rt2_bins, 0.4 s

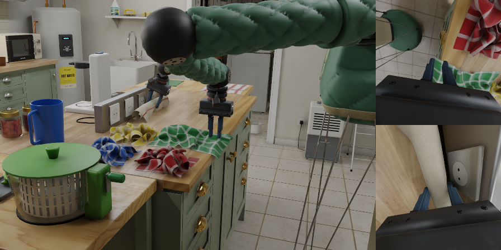R 967 -390 963, 34 1 -94, 94 1 34, 42. L 513 103 1002, 0 0 -100, 100 -1 0, 20. Base. Camera 218 1317 1400, 30 -91 -28, -95 -32 2

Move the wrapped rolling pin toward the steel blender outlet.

0 129 128 129 128 128 128 171 127 128 128 128 128 128 209 128 128 128
